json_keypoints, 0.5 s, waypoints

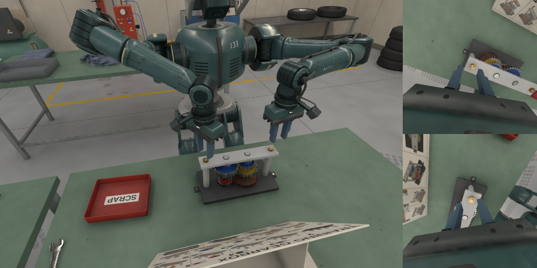R 410 -120 997, 0 0 -100, -86 -50 0, 34. L 416 124 1009, 1 2 -100, 16 -99 -2, 34. Base. Camera 873 -216 1443, -77 14 -62, 21 98 -3
{"right": {"points": [410.4, -119.7, 1117.2, 433.5, -106.1, 997.1, 386.5, -133.5, 997.3]}, "left": {"points": [414.1, 121.4, 1129.1, 419.9, 97.4, 1008.7, 411.1, 150.2, 1009.6]}, "base": [0.0, 0.0, 0.000]}

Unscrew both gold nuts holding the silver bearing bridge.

{"left": {"points": [409.4, 106.9, 1119.0, 408.9, 78.3, 999.5, 408.9, 131.9, 998.6]}, "base": [0.3, 0.3, 0.000]}
